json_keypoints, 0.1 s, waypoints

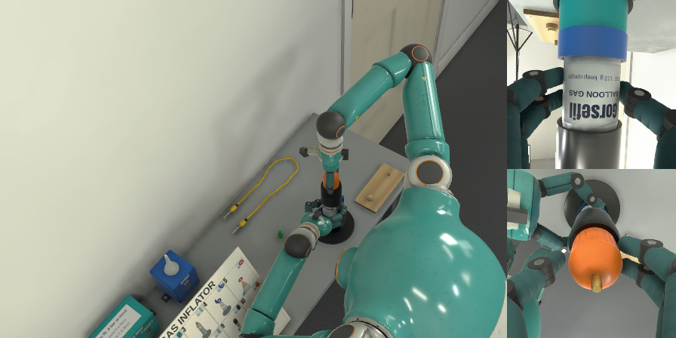R 320 -234 247, 0 -1 -100, 35 -94 1, 48, tips 0 -33 146, 12 32 146, -12 32 146. L 322 -233 114, 0 -91 -41, 100 0 0, 41, tips 0 29 145, 12 -29 146, -12 -28 146. Base. Camera -88 671 1637, 36 -49 -80, -88 -47 -11
{"right": {"points": [319.6, -233.4, 366.7, 308.0, -202.2, 246.5, 331.9, -266.2, 247.0], "thumb": [0.0, -33.3, 145.6], "index": [11.5, 31.9, 146.3], "middle": [-11.5, 32.3, 146.3]}, "left": {"points": [322.3, -123.2, 163.8, 352.4, -232.8, 114.6, 291.6, -232.5, 114.3], "thumb": [0.0, 29.0, 145.2], "index": [11.5, -29.4, 146.0], "middle": [-11.5, -28.3, 146.1]}, "base": [0.0, 0.0, 0.000]}

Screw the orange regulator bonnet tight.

{"right": {"points": [319.2, -233.4, 366.7, 293.9, -210.9, 246.6, 344.0, -257.7, 246.9], "thumb": [0.0, -32.1, 145.6], "index": [11.5, 32.2, 146.4], "middle": [-11.5, 32.8, 146.4]}, "left": {"points": [320.8, -123.6, 164.4, 345.2, -232.8, 114.9, 298.2, -233.0, 114.6], "thumb": [0.0, -2.3, 133.0], "index": [11.5, -3.0, 137.3], "middle": [-11.5, -1.7, 136.4]}, "base": [-0.4, -0.5, 0.000]}
